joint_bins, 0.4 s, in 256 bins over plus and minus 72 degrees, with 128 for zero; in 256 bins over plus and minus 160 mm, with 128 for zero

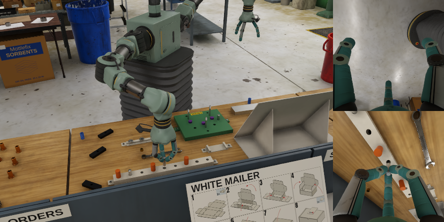R joints 102 73 -113 70 -112 96 72, 447 -608 74, 0 0 -100, 25 97 0, 6, tips 0 -10 146, 9 4 146, -11 6 146. L joints -10 121 5 106 -89 92 -100, 375 475 235, 0 0 -100, 0 -100 0, 142, tips 0 82 147, 71 -41 147, -71 -41 147. Torso joints 368. Base. Camera 916 -1309 788, -46 72 -52, 85 52 -3

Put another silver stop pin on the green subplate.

132 128 129 142 124 132 136 18 128 128 128 128 128 128 128 128 128 128 128 128 128 128 128 128 255 128 128 128 128 128 128 128 128 128 128 128 128 128
